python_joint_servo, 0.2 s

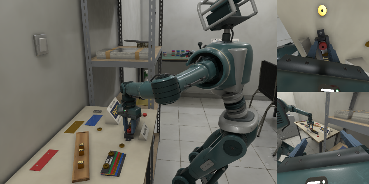R joints -8 43 42 116 -48 87 -65, 331 -311 286, 30 95 -7, 93 -28 26, 110. L joints 66 86 -83 118 -99 76 122, 345 394 39, 0 0 -100, 100 -2 0, 33. Torso joints 362. Base. Camera -199 1143 534, 52 -79 -31, -84 -55 -1
right.servo_j([-0.131, 0.745, 0.736, 2.028, -0.835, 1.523, -1.130])
right.gripper.move(0.110)
left.servo_j([1.161, 1.494, -1.451, 2.053, -1.731, 1.331, 2.130])
left.gripper.move(0.033)
torso.move(0.362)
base.move(0.000, 0.000, 0.000)

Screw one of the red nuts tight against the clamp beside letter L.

left.servo_j([1.158, 1.496, -1.449, 2.057, -1.736, 1.327, 2.137])
